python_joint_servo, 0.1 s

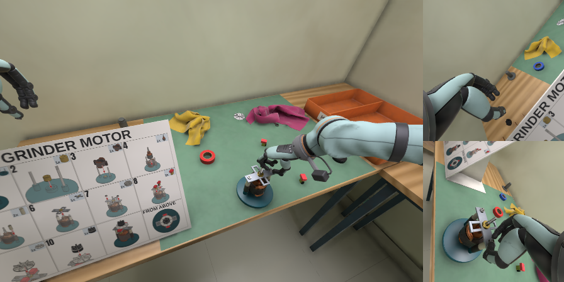R joints 86 87 -86 120 104 -40 9, 472 -219 91, 0 0 -100, 61 79 0, 2, tips 15 28 89, 15 50 90, 5 36 61. L joints 126 96 -88 116 118 -93 82, 484 307 327, 0 0 -100, -99 -12 0, 23, tips 13 -22 104, 20 -57 105, 5 -57 106. Torso joints 204. Base. Camera 173 -9 510, 72 -8 -68, -10 -100 2
right.servo_j([1.505, 1.514, -1.501, 2.090, 1.807, -0.698, 0.152])
right.gripper.move(0.002)
right.move_thumb(0.015, 0.028, 0.089)
right.move_index(0.015, 0.050, 0.090)
right.move_middle(0.005, 0.036, 0.061)
left.servo_j([2.193, 1.682, -1.542, 2.030, 2.051, -1.621, 1.434])
left.gripper.move(0.023)
left.move_thumb(0.013, -0.022, 0.104)
left.move_index(0.020, -0.057, 0.105)
left.move_middle(0.005, -0.057, 0.106)
torso.move(0.204)
base.move(0.000, 0.000, 0.000)

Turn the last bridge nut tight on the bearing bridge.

right.servo_j([1.499, 1.507, -1.503, 2.084, 1.797, -0.694, 0.154])
right.gripper.move(0.004)
right.move_thumb(0.015, 0.027, 0.091)
right.move_index(0.015, 0.052, 0.092)
right.move_middle(0.005, 0.036, 0.062)
left.servo_j([2.193, 1.681, -1.542, 2.027, 2.052, -1.622, 1.434])
